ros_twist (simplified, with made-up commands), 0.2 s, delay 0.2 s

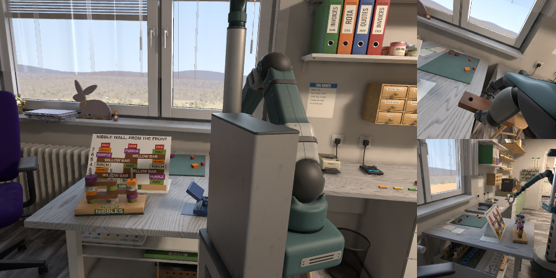R 99 640 984, -32 21 -92, 55 84 0, 26, tips 15 25 124, 24 64 126, 6 67 125. Base. Camera -366 -515 1341, 32 92 -23, 95 -32 4

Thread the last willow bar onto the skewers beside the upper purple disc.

twist: {linear: {x: -0.005, y: -0.002, z: 0.003}, angular: {x: 0.00, y: 0.00, z: 0.00}}
gripper: {position: 0.011}
thumb: {thumb_x: 0.000, thumb_y: 0.000, thumb_z: 0.000}
index: {index_x: 0.000, index_y: 0.000, index_z: 0.000}
middle: {middle_x: 0.000, middle_y: 0.000, middle_z: 0.000}
cmd_vel: {linear: {x: -0.072, y: 0.001}, angular: {z: -0.19}}
